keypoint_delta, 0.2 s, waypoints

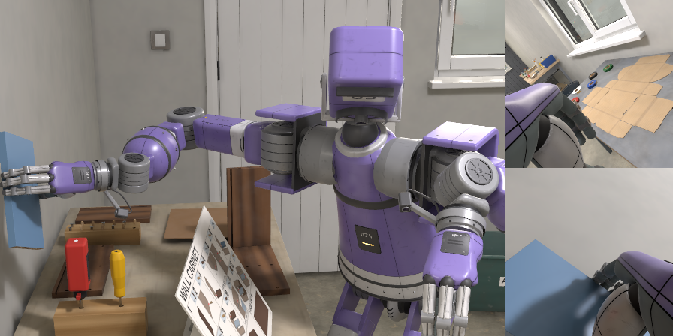R -460 450 1307, -97 23 11, -20 -42 -89, 96, tips 16 -11 123, 21 107 123, 4 107 124, -13 106 122. L 231 468 784, -9 97 -24, 33 26 91, 34, tips 15 -22 124, 21 -71 125, 4 -71 125, -13 -71 121. Base. Camera 791, 0 29 96, 100 1 0

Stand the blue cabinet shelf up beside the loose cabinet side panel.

R498505529480463483506485488t497524503i499483504m500493501r501495501 L500500500502501504499498496t500500500i500499500m500500500r500500500 B500500500
